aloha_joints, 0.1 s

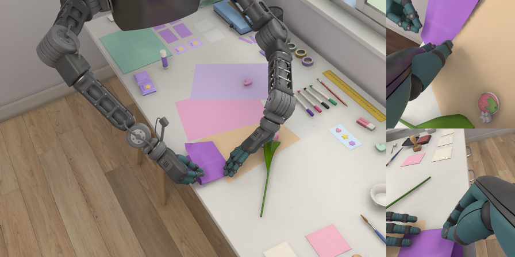R joints 102 24 -141 77 60 5 118, 677 -63 784, -3 73 -69, 99 -4 -9, 0, tips 16 41 124, 17 52 126, 6 43 68, -10 41 61. L joints 49 23 -44 64 74 -62 -73, 671 121 725, 30 -2 -95, -8 100 -4, 29, tips 55 -104 74, 27 -143 97, 4 -153 102, -18 -145 98. Torso joints 302. Base. Camera 1622 -254 1953, -69 14 -71, 30 95 -11
[0.850, 0.393, -0.760, 1.118, 1.299, -1.085, -1.281, 0.31, 0.055, -0.104, 0.074, 0.027, -0.143, 0.097, 0.004, -0.153, 0.102, -0.018, -0.145, 0.098, 1.772, 0.414, -2.454, 1.343, 1.046, 0.093, 2.053, 0.00, 0.016, 0.041, 0.124, 0.017, 0.052, 0.126, 0.006, 0.043, 0.068, -0.010, 0.041, 0.061, 0.302, 0.000, 0.000, 0.000]

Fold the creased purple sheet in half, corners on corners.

[0.851, 0.395, -0.769, 1.119, 1.285, -1.087, -1.274, 0.28, 0.055, -0.104, 0.074, 0.028, -0.138, 0.102, 0.004, -0.153, 0.102, -0.018, -0.144, 0.098, 1.769, 0.415, -2.451, 1.343, 1.047, 0.091, 2.050, 0.00, 0.016, 0.046, 0.123, 0.018, 0.047, 0.124, 0.006, 0.043, 0.069, -0.010, 0.041, 0.061, 0.302, 0.000, 0.000, 0.000]
